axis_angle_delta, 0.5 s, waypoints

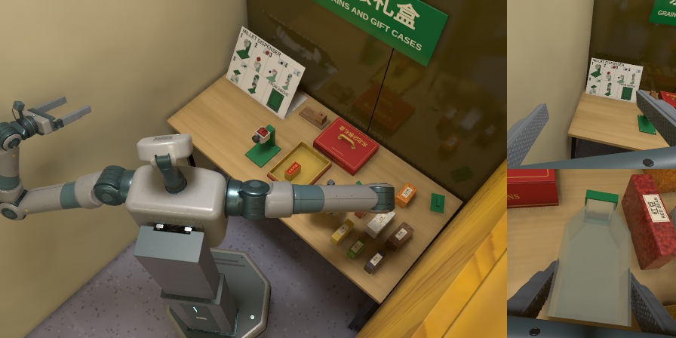R 353 -562 30, 38 -50 -78, -80 -60 0, 89. L 334 436 623, 81 -45 -37, -39 -89 24, 128. Base. Camera -546 -375 1848, 49 10 -87, 13 -99 -4

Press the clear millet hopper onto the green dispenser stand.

right position: 0.1 0.1 2.9; rotation: 0.93 0.14 -0.33 1.6; gripper: 8.0
left position: 0.0 0.0 0.0
base: 0.0 0.0 0.0
